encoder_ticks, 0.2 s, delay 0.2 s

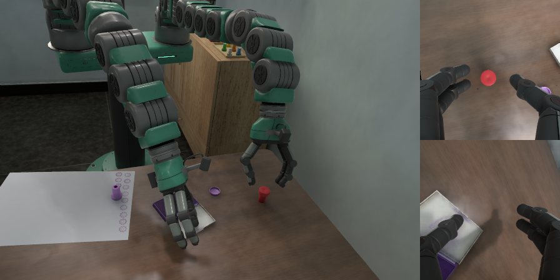R joints 15 26 -11 8 9 11 34, 991 -172 44, 64 10 -77, 68 -55 49, 74, tips 0 -46 146, 12 44 147, -12 45 147. L joints -18 30 7 -3 9 26 70, 960 45 71, 40 -18 -90, -41 -91 0, 54, tips 0 36 145, 12 -35 146, -12 -35 147. Camera 1297 -373 519, -67 48 -57, 51 85 12
2217,2341,1920,2134,2151,2169,2440,74,0,-46,146,12,44,147,-12,45,147,1849,2394,2123,2011,2148,2342,2846,54,0,36,145,12,-35,146,-12,-35,147

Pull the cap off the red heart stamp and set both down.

2222,2331,1916,2139,2168,2170,2434,74,0,-46,146,12,45,147,-12,45,147,1849,2394,2123,2011,2148,2342,2846,54,0,36,145,12,-34,147,-12,-34,147
